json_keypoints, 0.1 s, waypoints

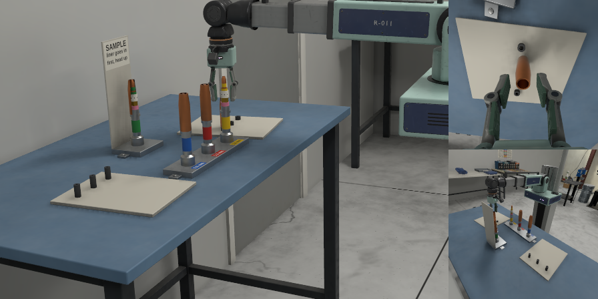R 678 25 940, 0 0 -100, 97 25 0, 41. Camera -205 1782 1388, 43 -85 -29, -90 -44 -5
{"arm": {"points": [678.2, 24.7, 1060.2, 648.7, 17.2, 940.2, 707.4, 32.3, 940.1]}}

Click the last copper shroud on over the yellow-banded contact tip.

{"arm": {"points": [677.7, 25.1, 1039.7, 648.7, 17.3, 919.7, 707.5, 32.1, 919.8]}}
